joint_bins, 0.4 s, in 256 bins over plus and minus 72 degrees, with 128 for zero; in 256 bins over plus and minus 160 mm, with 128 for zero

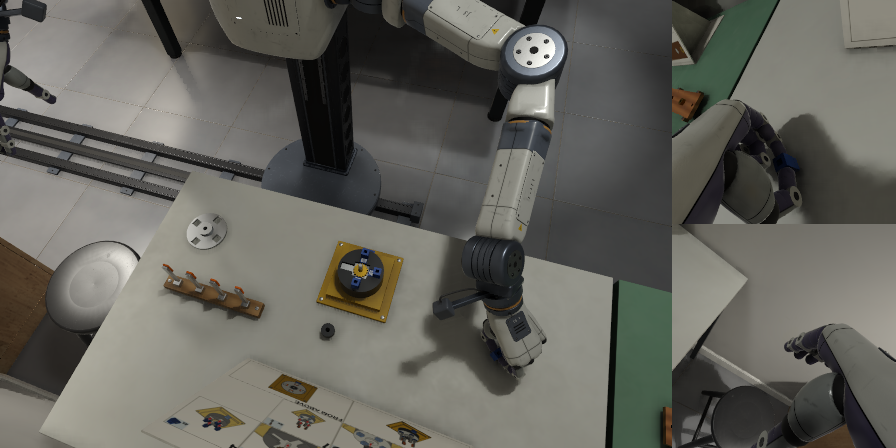R joints 96 58 -68 112 -106 91 -129, 541 -253 290, 0 0 -100, 100 0 0, 96, tips 15 -12 123, 21 106 124, 4 106 125, -13 107 122, -28 104 102. L joints 88 66 -109 68 61 -50 68, 606 613 14, 0 0 -100, -66 -75 0, 3, tips 18 -33 106, 18 -58 108, 6 -43 71, -10 -40 63, -21 -39 57. Torso joints 625. Camera 850 448 834, -44 -21 -87, -32 94 -7

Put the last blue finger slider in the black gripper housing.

128 128 128 128 128 128 128 255 128 128 128 128 128 128 128 128 128 128 128 128 128 128 128 129 129 129 129 128 127 127 0 128 127 128 128 130 128 128 128 125 128 128 125 128 127 126 128
